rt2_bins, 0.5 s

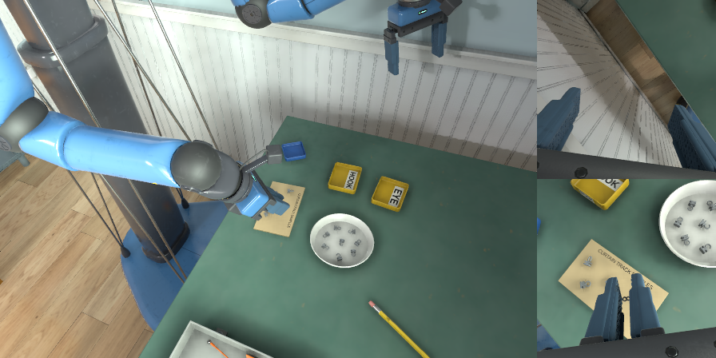R 399 -67 53, 34 48 -81, 81 -58 0, 13. L 546 319 180, 22 0 -98, -69 -70 -15, 94. Camera 624 -459 647, -34 56 -75, 89 45 -7

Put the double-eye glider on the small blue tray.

0 117 164 131 130 127 133 232 128 128 128 128 128 128 0
